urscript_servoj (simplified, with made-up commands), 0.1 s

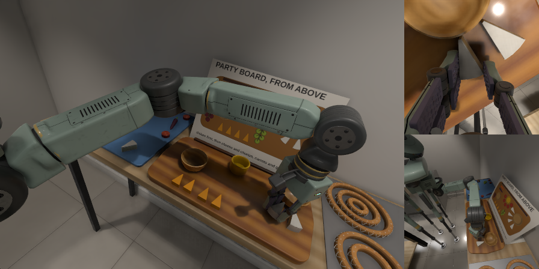R joints 36 106 86 78 75 98 127, 368 -564 55, 0 1 -100, -88 -48 -1, 27. Torso joints 583. Base. Camera 83 -346 435, 81 1 -58, 13 -98 16
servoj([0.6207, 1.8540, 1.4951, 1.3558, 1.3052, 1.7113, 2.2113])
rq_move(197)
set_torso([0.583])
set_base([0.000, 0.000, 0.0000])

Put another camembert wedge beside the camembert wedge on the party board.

servoj([0.6153, 1.8458, 1.4999, 1.3677, 1.3119, 1.6992, 2.2060])
rq_move(209)
